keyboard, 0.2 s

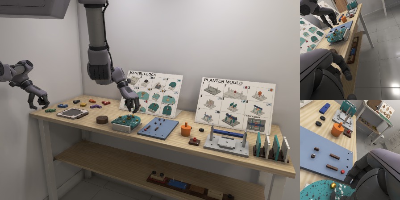R -91 403 1147, 0 100 0, 76 0 -65, 22, tips 15 28 125, 22 65 125, 5 65 125, -11 40 66, -27 37 60. L -596 396 1105, 6 99 -14, -99 4 -10, 14, tips 15 -26 109, 23 -67 110, 5 -43 74, -11 -40 66, -27 -38 59. Base. Camera 511, 1 28 96, 100 -2 0

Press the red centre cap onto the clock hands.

R> d26 f15 s25 q3 x1
